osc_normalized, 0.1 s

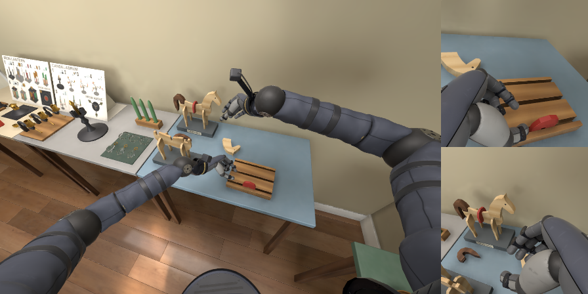R 618 -61 325, 22 61 -76, 94 -35 -1, 25, tips 15 27 125, 21 67 125, 4 66 125, -12 67 122, -28 69 109. L 514 -91 98, -31 -70 -65, -92 40 0, 13, tips 15 -27 124, 15 -66 125, 6 -44 74, -10 -40 66, -22 -39 60. Base. Camera 129 -6 690, 67 -6 -74, -8 -100 0

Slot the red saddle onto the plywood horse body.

[0.000, 0.000, 0.000, 0.000, 0.000, 0.000, 0.49, 0.000, 0.000, 0.000, 0.000, 0.000, 0.000, 0.000, 0.000, 0.000, 0.000, 0.000, 0.000, 0.000, 0.000, 0.000, -0.014, -0.030, -0.026, 0.000, 0.000, 0.000, 0.73, 0.000, 0.000, 0.000, 0.000, 0.000, 0.000, 0.000, 0.000, 0.000, 0.000, 0.000, 0.000, 0.000, 0.000, 0.000, 0.000, 0.000, 0.000]
